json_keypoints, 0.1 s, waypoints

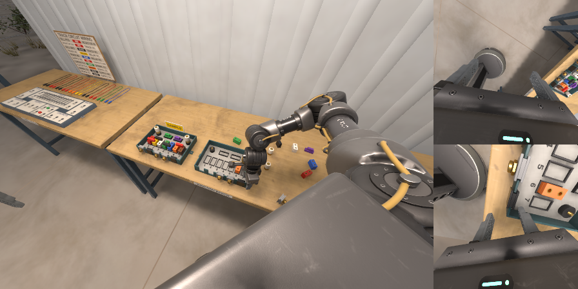R 360 -334 80, 1 0 -100, 92 -39 1, 51. L 430 370 373, 0 0 -100, 84 -54 0, 110. Base. Head -28 49. Camera 119 -37 757, 58 -31 -75, -48 -88 0
{"right": {"points": [359.5, -334.3, 200.4, 327.4, -320.3, 80.2, 393.3, -347.9, 80.6]}, "left": {"points": [430.2, 370.4, 492.7, 484.8, 335.2, 372.6, 375.4, 405.4, 372.7]}, "base": [0.0, 0.0, 0.000], "head": [-0.497, 0.851]}

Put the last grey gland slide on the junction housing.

{"right": {"points": [289.0, -393.8, 199.9, 253.4, -391.0, 79.9, 324.6, -396.6, 79.9]}, "left": {"points": [429.6, 369.6, 493.0, 484.3, 335.1, 372.8, 375.0, 405.6, 373.2]}, "base": [-0.1, 0.0, -0.001], "head": [-0.493, 0.852]}
